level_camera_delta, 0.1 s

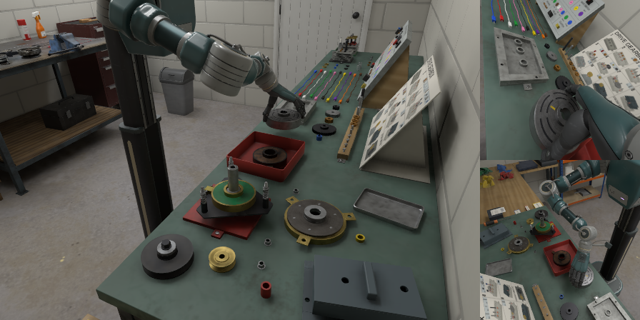R 140 457 1072, -1 100 1, 95 0 31, 96, tips 16 -16 120, 22 118 116, 4 118 118, -13 115 117, -28 109 99. Base. Camera 534, -1 51 86, 100 2 0

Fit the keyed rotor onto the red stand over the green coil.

R487473464500492500500t499530505i499487505m501490502r501494502l499503498
